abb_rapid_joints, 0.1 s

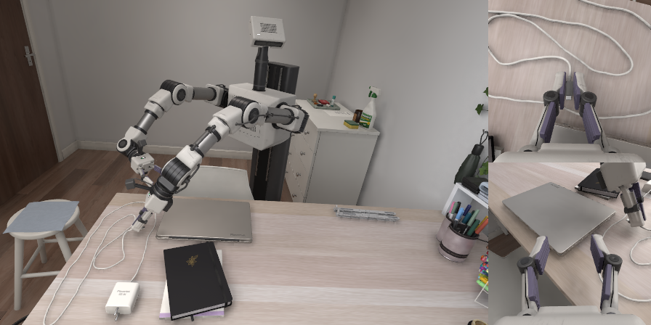R joints 107 -12 60 87 -75 48, 674 76 824, -3 96 -28, 100 3 0, 56. L joints 109 1 52 34 -32 120, 824 199 774, 48 -30 -82, -55 -84 -2, 10. Torso joints 491. Camera 1125 877 1353, -68 -59 -44, -68 72 8
T_ROB_R: MoveAbsJ [106.8,-11.8,59.8,87.0,-74.7,48.3], vmax, fine, tool0;
T_ROB_R: g_MoveTo 56.2;
T_ROB_L: MoveAbsJ [109.5,1.4,51.7,34.1,-32.3,119.8], vmax, fine, tool0;
T_ROB_L: g_MoveTo 9.9;
Set_torso [490.9];

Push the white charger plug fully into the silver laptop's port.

T_ROB_L: MoveAbsJ [106.3,1.9,43.3,28.6,-43.4,119.0], vmax, fine, tool0;
T_ROB_L: g_MoveTo 0.5;
